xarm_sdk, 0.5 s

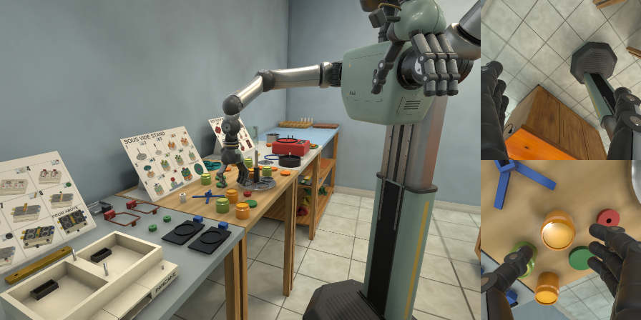R 605 -137 87, 0 1 -100, -94 -33 0, 67, tips 0 -43 145, 23 41 147, 0 41 147, -23 41 147. L 366 423 462, 0 0 -100, 0 -100 0, 126, tips 0 76 145, 23 -74 147, 0 -74 147, -23 -74 147. Base. Camera 793 860 466, -21 -94 -27, -97 22 -2
right.set_servo_cartesian([605.3, -136.8, 87.1, -179.8, 0.4, -70.5])
right.set_gripper_position(450)
right.move_thumb(0.0, -43.3, 144.9)
right.move_index(23.0, 40.9, 146.8)
right.move_middle(0.0, 41.3, 146.9)
right.move_ring(-23.0, 40.7, 146.7)
left.set_servo_cartesian([366.0, 423.4, 461.5, 179.9, 0.1, 0.0])
left.set_gripper_position(850)
left.move_thumb(0.0, 75.7, 144.9)
left.move_index(23.0, -74.1, 146.5)
left.move_middle(0.0, -74.1, 146.5)
left.move_ring(-23.0, -74.1, 146.5)
base.move(0.0, 0.0, 0.0)

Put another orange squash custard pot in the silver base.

right.set_servo_cartesian([608.8, -139.4, 52.0, -179.8, 0.4, -70.5])
right.set_gripper_position(447)
right.move_thumb(0.0, -43.4, 144.9)
right.move_index(23.0, 40.9, 146.9)
right.move_middle(0.0, 41.0, 146.9)
right.move_ring(-23.0, 40.8, 146.8)
left.set_servo_cartesian([366.6, 424.3, 461.0, 179.9, 0.1, 0.0])
base.move(-0.1, 0.0, 0.0)
